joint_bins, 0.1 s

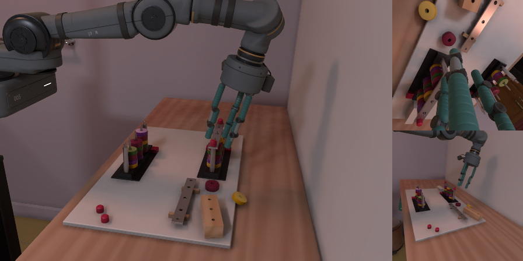R joints 2 -8 72 25 -39 120 -19, 657 51 163, -26 1 -97, -27 -96 7, 48. Torso joints 892. Base. Camera 722 -754 504, -15 91 -38, 98 17 3

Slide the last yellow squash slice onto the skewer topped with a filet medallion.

138 115 121 136 130 124 134 101 121 128 128 128
